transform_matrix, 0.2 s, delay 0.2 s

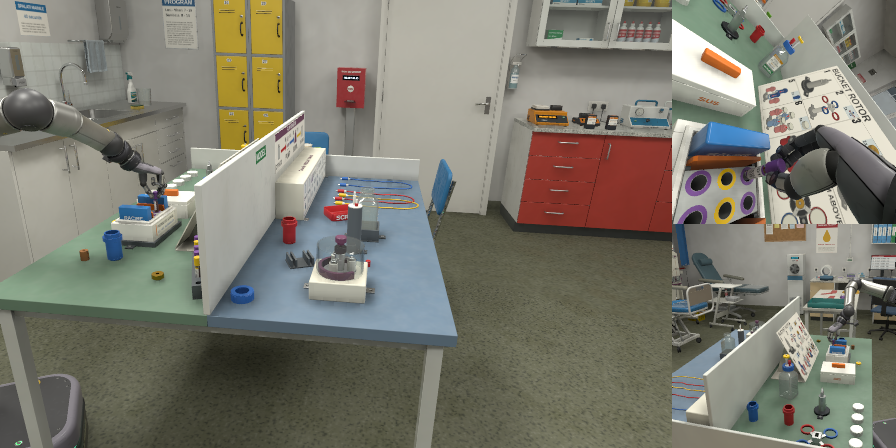R 539 -69 129, 10 -4 -99, 96 27 9, 6, tips 12 27 104, 20 49 106, 5 44 105, -8 36 46. Base. Camera 471 -1561 560, 39 85 -34, 91 -40 3
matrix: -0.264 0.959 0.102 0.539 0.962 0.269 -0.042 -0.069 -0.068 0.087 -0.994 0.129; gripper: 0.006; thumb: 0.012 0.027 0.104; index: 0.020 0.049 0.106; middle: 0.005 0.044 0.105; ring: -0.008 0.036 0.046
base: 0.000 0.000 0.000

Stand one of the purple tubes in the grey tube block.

matrix: -0.264 0.959 0.102 0.539 0.962 0.269 -0.042 -0.069 -0.068 0.087 -0.994 0.117; gripper: 0.000; thumb: 0.014 0.044 0.098; index: 0.018 0.037 0.101; middle: 0.005 0.039 0.102
